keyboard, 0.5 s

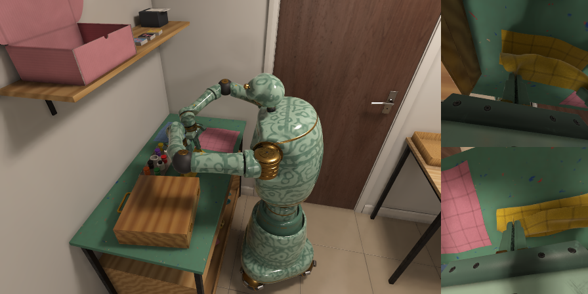R -147 877 1173, 23 97 -5, -24 1 -97, 3. L -185 876 1023, 24 97 -4, 24 -2 97, 3. Base. Camera 1750, -1 60 80, 100 2 0

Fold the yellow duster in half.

R> a33 f31 w10 k1 l2 z2 L> a33 f31 w10 k1 l2 x3
